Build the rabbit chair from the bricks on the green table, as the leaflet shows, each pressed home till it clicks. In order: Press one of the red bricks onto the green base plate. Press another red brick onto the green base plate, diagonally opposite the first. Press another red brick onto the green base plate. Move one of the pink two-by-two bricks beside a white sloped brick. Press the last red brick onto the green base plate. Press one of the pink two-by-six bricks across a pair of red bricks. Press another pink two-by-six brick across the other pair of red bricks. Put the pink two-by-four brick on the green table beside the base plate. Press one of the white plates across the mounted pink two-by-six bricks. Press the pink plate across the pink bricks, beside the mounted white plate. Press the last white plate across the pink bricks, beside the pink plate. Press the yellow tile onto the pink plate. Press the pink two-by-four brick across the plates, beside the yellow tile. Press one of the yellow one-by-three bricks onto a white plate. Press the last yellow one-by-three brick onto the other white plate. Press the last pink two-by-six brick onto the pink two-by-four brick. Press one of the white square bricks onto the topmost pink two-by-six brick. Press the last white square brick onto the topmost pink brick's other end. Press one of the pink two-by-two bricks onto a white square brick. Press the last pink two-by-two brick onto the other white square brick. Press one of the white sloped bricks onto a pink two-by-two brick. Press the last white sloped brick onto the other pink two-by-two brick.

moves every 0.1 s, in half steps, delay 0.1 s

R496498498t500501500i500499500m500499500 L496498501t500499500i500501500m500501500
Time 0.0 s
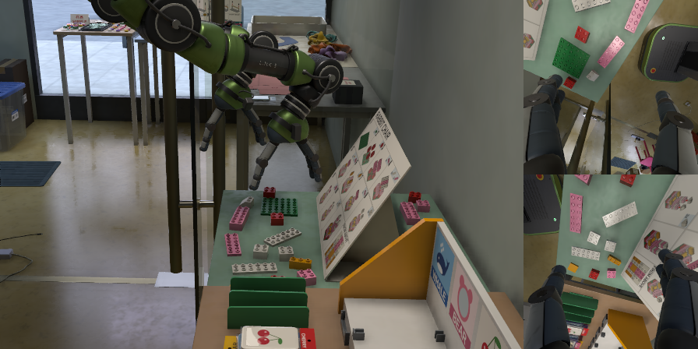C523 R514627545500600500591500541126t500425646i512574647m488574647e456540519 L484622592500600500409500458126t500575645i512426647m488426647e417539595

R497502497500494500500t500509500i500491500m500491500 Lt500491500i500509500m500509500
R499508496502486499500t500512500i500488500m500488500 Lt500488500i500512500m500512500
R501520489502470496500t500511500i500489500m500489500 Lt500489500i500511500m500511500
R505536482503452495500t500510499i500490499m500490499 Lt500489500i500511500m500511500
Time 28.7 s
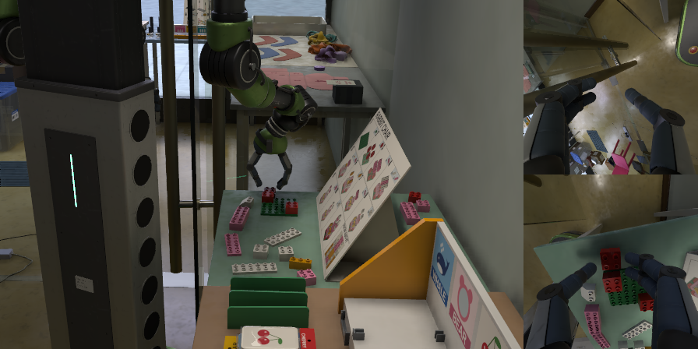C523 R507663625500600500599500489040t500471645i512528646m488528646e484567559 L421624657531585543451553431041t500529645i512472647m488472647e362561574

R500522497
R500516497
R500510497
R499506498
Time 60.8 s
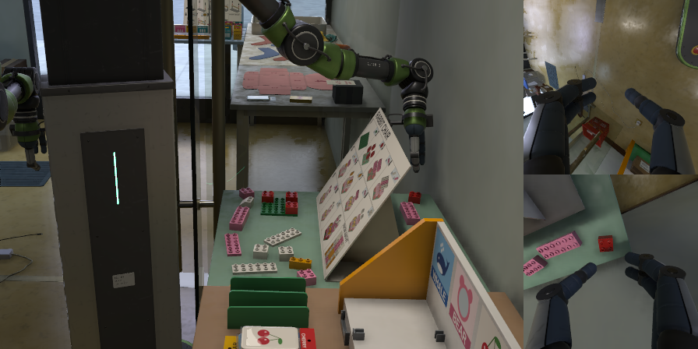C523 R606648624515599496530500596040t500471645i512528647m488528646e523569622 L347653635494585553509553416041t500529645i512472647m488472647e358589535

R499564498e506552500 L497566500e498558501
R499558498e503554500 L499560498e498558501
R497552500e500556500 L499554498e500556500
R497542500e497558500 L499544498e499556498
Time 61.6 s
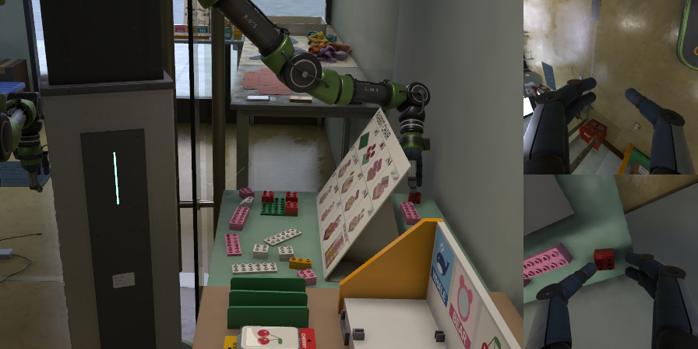C523 R606662624515599496530500596040t500471645i512528647m488528646e523583622 L347667635494585553509553416041t500529645i512472647m488472647e358603535

hold
R501502489500502500500
R503506479500504500500
R503512479
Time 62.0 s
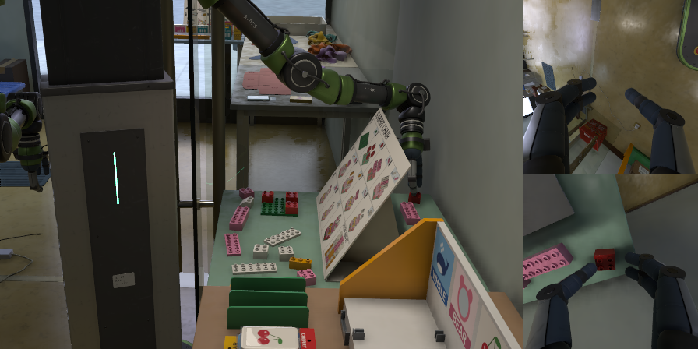C523 R606662623515599496530500595040t500471645i512528647m488528646e523583622 L347667635494585553509553416041t500529645i512472647m488472647e358603535

R501516486
R498520494500502500500
R497518497
R497514500
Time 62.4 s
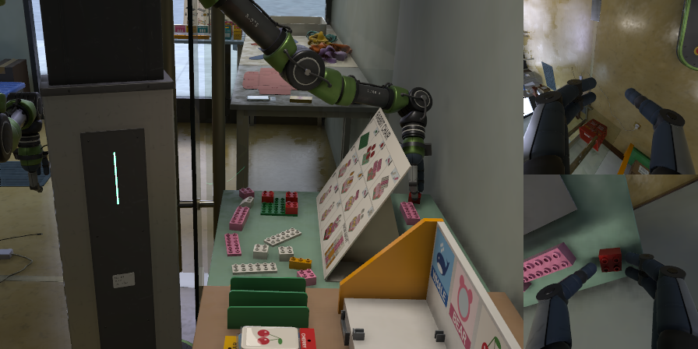C523 R607665621515599495532500595040t500471645i512528647m488528646e524582621 L347667635494585553509553416041t500529645i512472647m488472647e358603535

R499508498
R499504498
hold
hold
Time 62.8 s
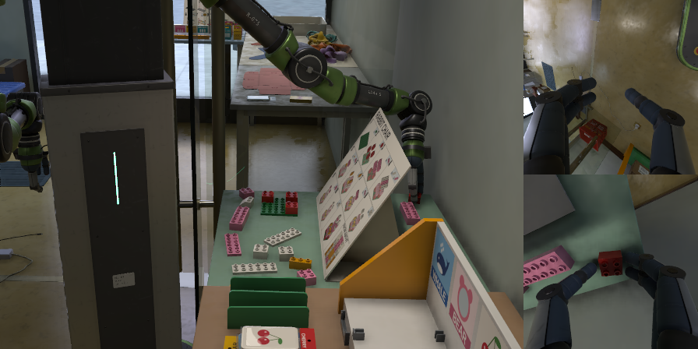C523 R607667621515599495532500595040t500471645i512528647m488528646e526580621 L347667635494585553509553416041t500529645i512472647m488472647e358603535

Rt500503500i500496500m500496500
Rt500504500i500495500
Ri500495500m500496500
Rt500504500i500495500m500496500
Rt500504500i500495500m500496500
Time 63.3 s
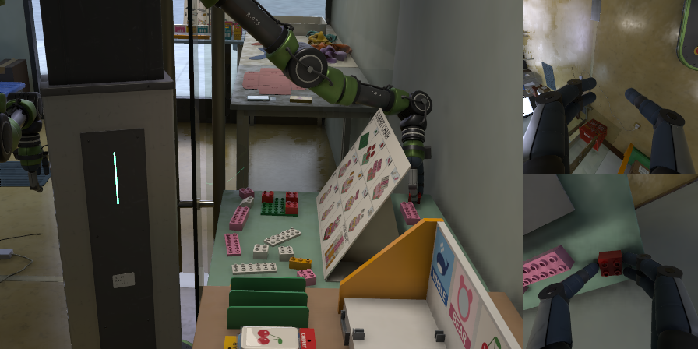C523 R607667621515599495532500595032t500475645i512523647m488524646e526580621 L347667635494585553509553416041t500529645i512472647m488472647e358603535

Ri500495500m500496500
Rt500499500i500499500m500500501
Rt500513496i500490497m500491497
Rt500525489i500480492m500481493
Rt500534482i500473488m500473488
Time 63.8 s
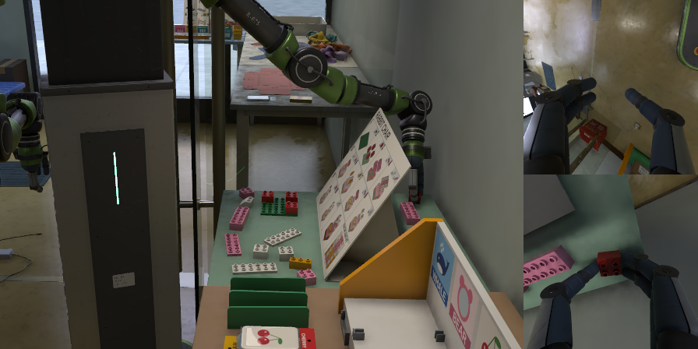C523 R607667621515599495532500595027t500477645i512521647m488522647e526580621 L347667635494585553509553416041t500529645i512472647m488472647e358603535

Rt500532483i500473488
Ri500472487m500473488
Rt500530485i500471487m500472488
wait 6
R496494498 L499498498
R496486498e498490501 L499490498e498490501
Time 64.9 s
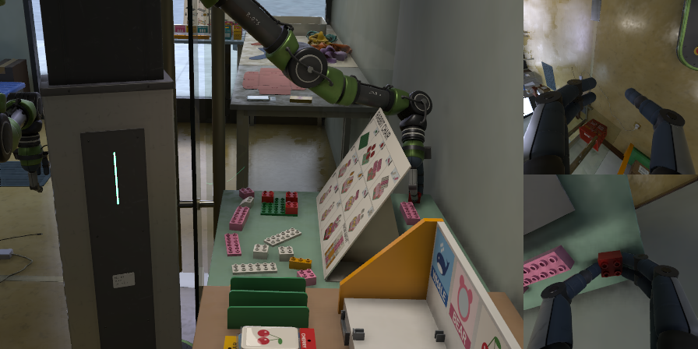C523 R607667621515599495532500595025t500479644i512521647m488522646e526580621 L347667635494585553509553416041t500529645i512472647m488472647e358603535

R496474498e500476500 L499478498e498476501
R499458498e504456502 L498462501e498460501
R499446498e501448502 L498448501e498450501
R499434498e497448500 L498436501e500444500
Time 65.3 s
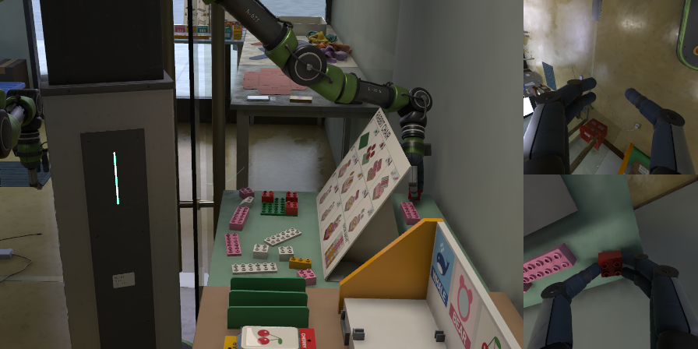C523 R607663621515599495532500595025t500479644i512521647m488522646e525576621 L347663635494585553509553416041t500529645i512472647m488472647e358598535

R499428498e494448500 L499430498e499442498
R497432500e497446500 L499434498e499442498
R497436500e500444500 L499440498e499442498
R497440500e501442502 L499442498e500442500
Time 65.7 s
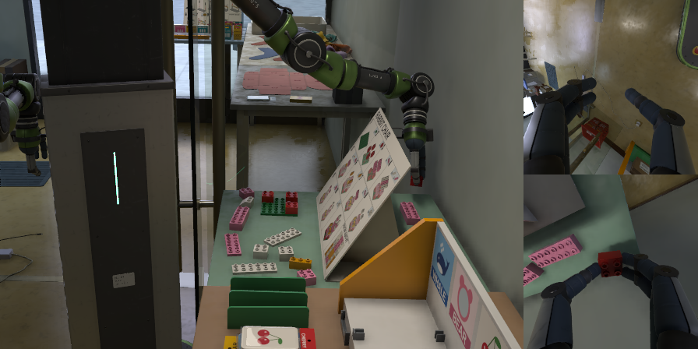C523 R607652621515599495532500595025t500479644i512521647m488522646e525568621 L347652635494585553509553416041t500529645i512472647m488472647e358589535

R497440500e501442502 L499442498e500444500
R499444498e503440500 L499446498e500444500
R499444498e503442500 L499446498e500444500
R499444498e501442502 L497446500e500444500
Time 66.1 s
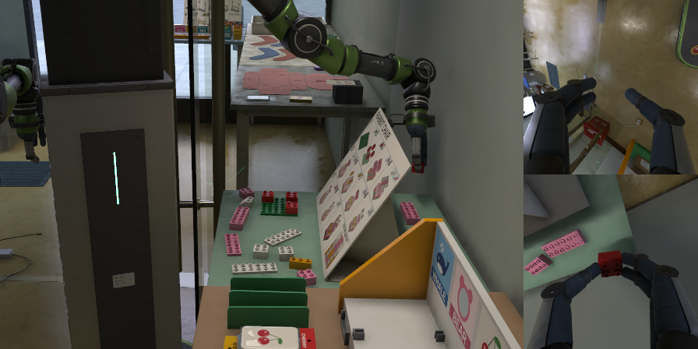C523 R607644621515599495532500595025t500479644i512521647m488522646e524561621 L347644635494585553509553416041t500529645i512472647m488472647e358582535

R499442498e501442502 L497444500e500444500
R497442500e501442502 L497444500e500444500
R497442500e501442502 L499444498e498444501
R497442500e501442502 L499444498e498444501
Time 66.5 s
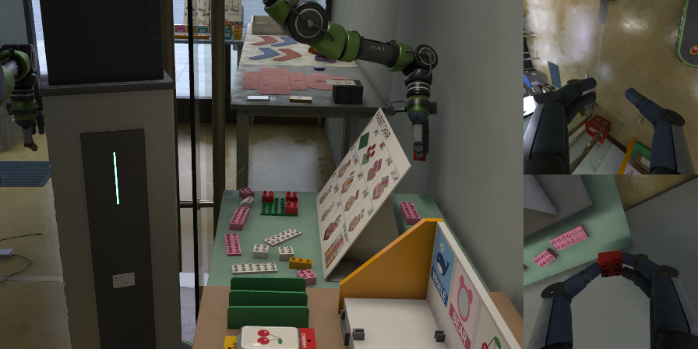C523 R607634621515599495532500595025t500479644i512521647m488522646e525550621 L347634635494585553509553416041t500529645i512472647m488472647e358571535

R499442498e501442502 L499446498e498444501
R499444498e503442500 L499446498e498444501
R499448498e504440502 L499450498e498446501
R499456498e508436503 L499458498e498446501
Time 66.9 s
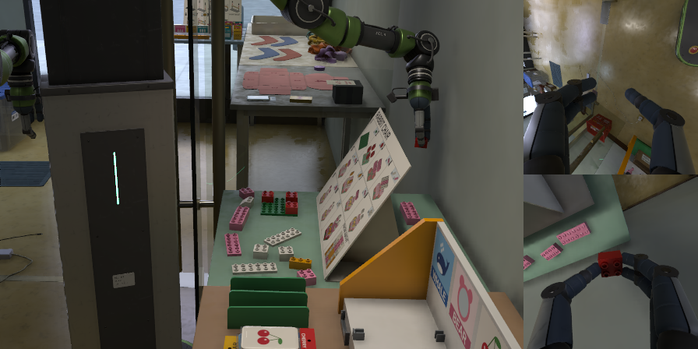C523 R607625621515599495532500595025t500479644i512521647m488522646e525541621 L347625635494585553509553416041t500529645i512472647m488472647e358562535

R497470500e508448503 L497472500e498458501
R497482500t500529486m500472487
L497494500
hold
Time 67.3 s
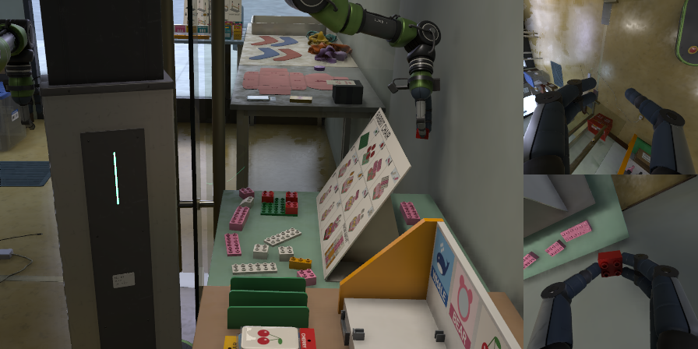C523 R607621621515599495532500595025t500479644i512521647m488522646e526534621 L347621635494585553509553416041t500529645i512472647m488472647e358557535

R499496498
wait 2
R497496500
R497498503 B500500499
R495498507500498500500 B500500497
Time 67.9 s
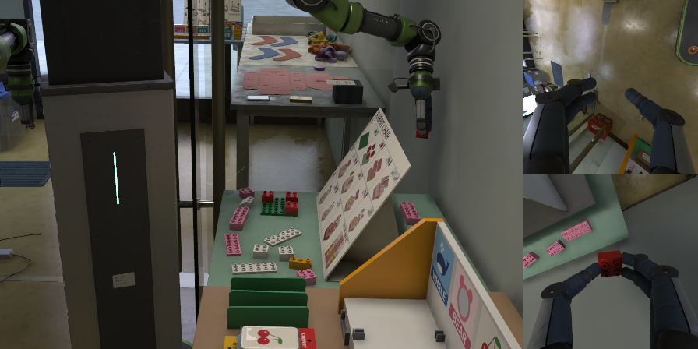C523 R607621621515599495532500595025t500479644i512521647m488521646e526534621 L347621635494585553509553416041t500529645i512472647m488472647e358557535

R492498512 B500500496
R492496518500496500500 B500499494
R489498523 B499499493
R488498529500496500500 B499499491
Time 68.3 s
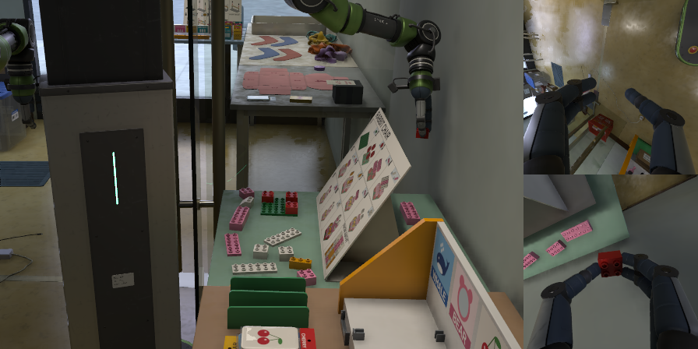C523 R607621620515599495532500595025t500479644i512521647m488521646e526535620 L348621636495585553508553416041t500529645i512472647m488472647e358557536

R485498534500496500500 B499499489
R482496537500494500500 B500498488
R480498544500492500500 B500498486
R479498548500492500500 B500498485
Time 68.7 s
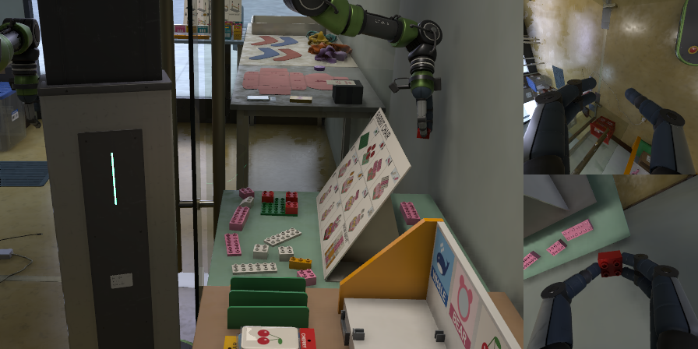C523 R607621620514599495532500595025t500479644i512521647m488521646e526536619 L351621638496585553506553416041t500529645i512472647m488472647e358557537

R478498554500492500500 B499499484
R475498557500492500500 B499498483
R473498561500490500500 B499498481
R473498563502490499500t500529487i500470486 B499498480
